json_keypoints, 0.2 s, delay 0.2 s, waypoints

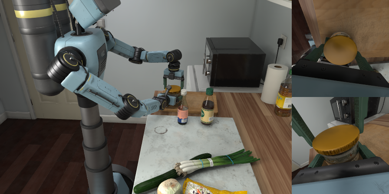R 448 287 42, 39 89 -22, 91 -40 -1, 93. L 446 284 95, 1 -1 -100, 94 -34 1, 96. Camera 447 -1073 751, -11 88 -47, 99 11 -3
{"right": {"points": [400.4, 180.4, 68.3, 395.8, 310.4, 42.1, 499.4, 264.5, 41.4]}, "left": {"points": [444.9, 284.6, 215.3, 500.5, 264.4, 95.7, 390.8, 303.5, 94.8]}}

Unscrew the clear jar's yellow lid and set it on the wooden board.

{"right": {"points": [401.0, 180.2, 67.9, 399.9, 308.1, 41.1, 495.2, 266.8, 40.9]}, "left": {"points": [443.9, 283.1, 242.5, 497.5, 275.5, 122.9, 391.9, 289.7, 122.1]}}
